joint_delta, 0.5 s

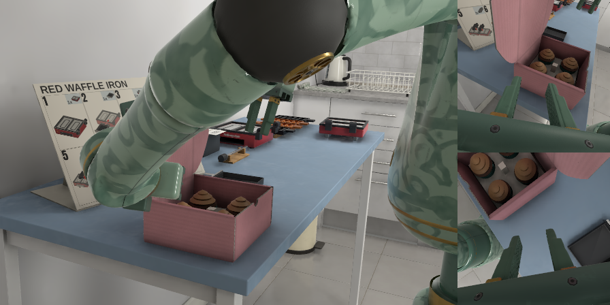R joints 107 43 -126 106 -92 48 -26, 459 -159 185, 11 34 -93, 93 -37 -3, 36. L joints 71 64 -104 91 -13 40 -132, 472 235 158, 34 -86 -38, -94 -34 -7, 36. Torso joints 441. Base. Camera 65 852 391, 40 -88 -24, -91 -42 3

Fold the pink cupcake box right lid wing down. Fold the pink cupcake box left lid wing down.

R407601622382736567027500 L626276443106290919495500 B500500500
